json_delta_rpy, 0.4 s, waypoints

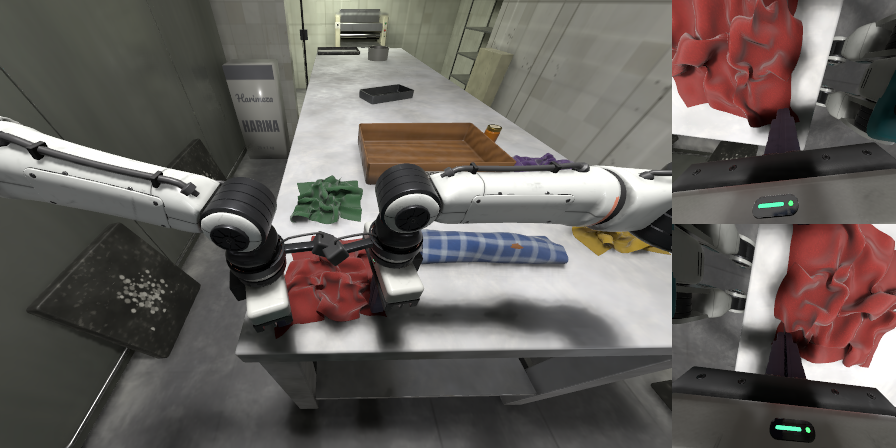R 349 -79 13, 0 0 -100, 99 15 0, 2. L 322 97 13, 0 0 -100, -95 -31 0, 0. Base. Head 0 45. Camera 150 0 429, 71 0 -71, 0 -100 0

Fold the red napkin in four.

{"right": {"position": {"x": 2.8, "y": -0.1, "z": -3.0}, "grip": 0.00}, "left": {"position": {"x": 2.9, "y": 1.1, "z": -0.5}, "rotation": {"roll": 0.1, "pitch": -0.1, "yaw": 0.1}}, "head": {"pan": -0.1, "tilt": 0.0}}
